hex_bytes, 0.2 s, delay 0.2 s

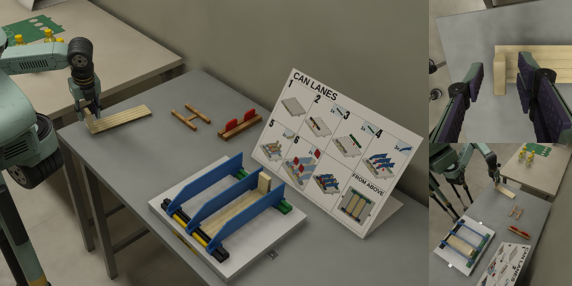R -402 889 1204, -11 98 17, 84 0 54, 39. Base. Camera 966, 0 64 77, 100 -1 0

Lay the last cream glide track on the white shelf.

7FF8008068048017F2FFE800800800
